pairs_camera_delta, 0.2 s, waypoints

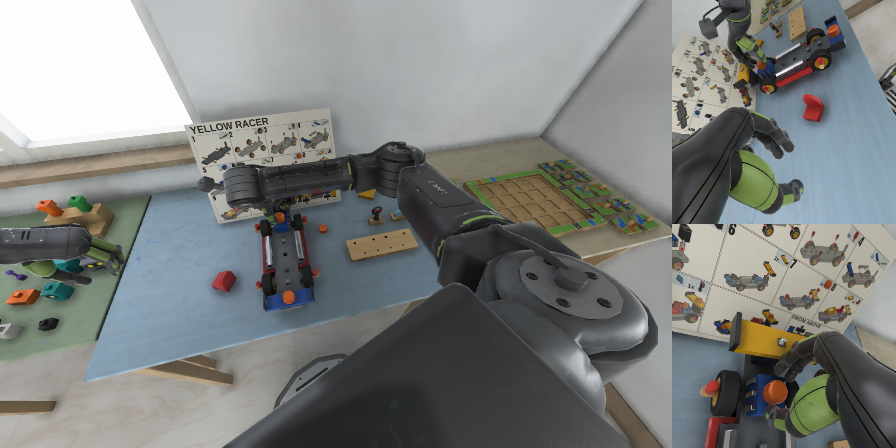R -163 -29 629, -1 62 79, 19 -77 61, 35, tips 14 22 125, 24 72 125, 6 72 125, -10 40 66, -21 39 60. L -468 97 445, -1 62 78, -84 42 -35, 33, tips 16 -23 124, 24 -70 126, 6 -71 125, -10 -41 66, -21 -39 59. Base. Camera 589, 0 -62 -78

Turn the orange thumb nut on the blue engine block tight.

R: position x=+4 y=+5 z=+5 rotation rx=+0.3 ry=-28.5 rz=-36.3 grip=-2 thumb thumb_x=+1 thumb_y=+1 thumb_z=+0 index index_x=+0 index_y=-1 index_z=+0 middle middle_x=+0 middle_y=-1 middle_z=+0 ring ring_x=+0 ring_y=+0 ring_z=-1 little little_x=-1 little_y=+0 little_z=+0 | L: position x=+0 y=+0 z=+0 rotation rx=-0.1 ry=+0.1 rz=+0.0 grip=+1 thumb thumb_x=+0 thumb_y=+0 thumb_z=+0 little little_x=+1 little_y=+0 little_z=-1 | base forward=+0 left=+0 turn_left=+0.0
